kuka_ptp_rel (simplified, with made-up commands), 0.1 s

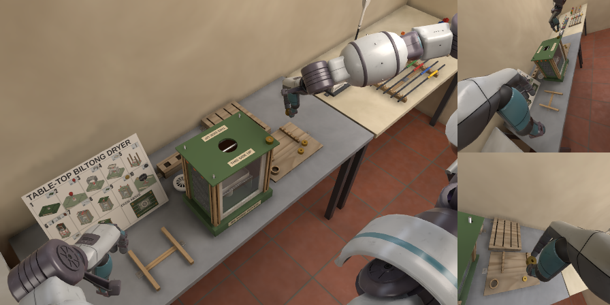R joints 102 56 -108 116 47 -78 98, 660 -275 287, 0 0 -100, 88 -48 0, 9, tips 22 36 153, 23 77 155, 9 55 79. L joints 55 105 -50 114 122 -54 -41, 457 520 439, 0 0 -100, -70 71 0, 77, tips 21 -9 154, 30 -106 155, 6 -107 154. Torso joints 563. Base. Camera 11 572 1241, 50 -43 -75, -65 -76 0

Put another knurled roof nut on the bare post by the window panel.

R: PTP_REL {A1 0.51, A2 -2.11, A3 0.83, A4 0.64, A5 1.14, A6 -1.73, A7 0.78}
R: GRIP(0.0)
L: PTP_REL {A1 0.05, A2 0.04, A3 0.06, A4 0.05, A5 0.00, A6 0.00, A7 0.05}
